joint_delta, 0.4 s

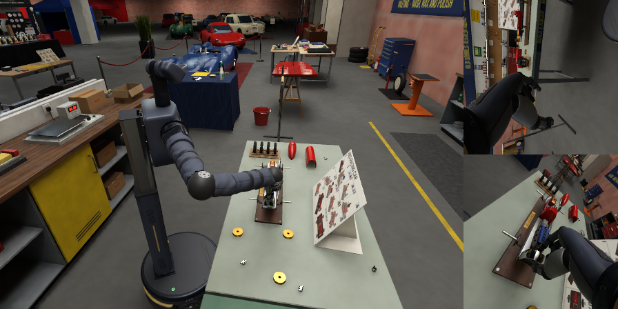R joints 25 88 -39 103 119 -52 -60, 435 -391 127, 2 3 -100, 51 86 4, 14, tips 15 27 124, 16 67 125, 7 45 63, -10 43 56, -22 42 51. L joints -50 17 84 118 104 -92 -112, 146 535 148, 50 30 -81, -50 87 1, 44, tips 15 -6 125, 15 -87 126, 6 -43 74, -10 -40 66, -21 -40 59. Torso joints 759. Base. Camera -28 -1233 892, 28 82 -49, 94 -33 -3

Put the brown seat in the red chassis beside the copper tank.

R530525532516514452536502t500498500i500501500m500499505r500498504l501499503 L500500500500500500500501t500500500i500500500m500500500r500500500l499500500 B500500500
